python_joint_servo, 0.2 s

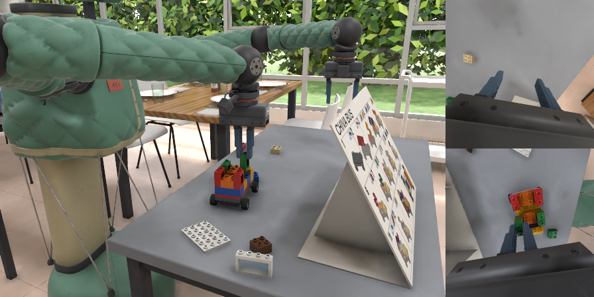R joints 112 59 -113 118 -82 82 -32, 677 -302 867, 1 0 -100, -100 3 -1, 14. L joints 98 30 -92 82 -84 93 -39, 897 102 926, 0 0 -100, 100 -4 0, 67. Torso joints 494. Base. Camera 874 -1083 1154, -29 90 -32, 95 30 -2
right.servo_j([1.960, 1.036, -1.965, 2.064, -1.439, 1.425, -0.565])
right.gripper.move(0.014)
left.servo_j([1.712, 0.519, -1.601, 1.438, -1.464, 1.616, -0.688])
left.gripper.move(0.067)
torso.move(0.494)
base.move(0.000, 0.000, 0.000)

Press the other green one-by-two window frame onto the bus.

right.servo_j([1.952, 1.043, -1.966, 2.071, -1.456, 1.408, -0.562])
right.gripper.move(0.007)
